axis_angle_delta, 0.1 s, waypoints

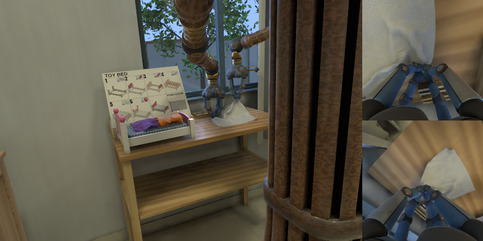R 772 -316 880, 0 0 -100, -11 99 0, 1, tips 0 -7 180, 10 1 183, 0 13 182, -12 -1 179. L 795 -167 781, 0 0 -100, -50 87 0, 6, tips 0 11 179, 13 0 180, 0 -14 180, -13 -2 180. Base. Camera -445 514 1144, 90 -34 -26, -37 -92 -8

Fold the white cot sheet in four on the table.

right position: -0.1 0.0 0.0; gripper: 0.0; thumb: 0.0 2.4 -1.6; index: -3.9 -0.2 -2.6; middle: 0.1 -3.7 -2.6; ring: 3.1 0.2 -2.1
left position: -0.1 0.1 0.6; rotation: -0.20 0.98 0.01 0.1; gripper: 0.0; thumb: 0.0 -2.1 -1.3; index: -3.0 0.0 -2.1; middle: 0.0 3.0 -2.1; ring: 3.3 0.1 -2.2
base: 0.0 0.0 0.0
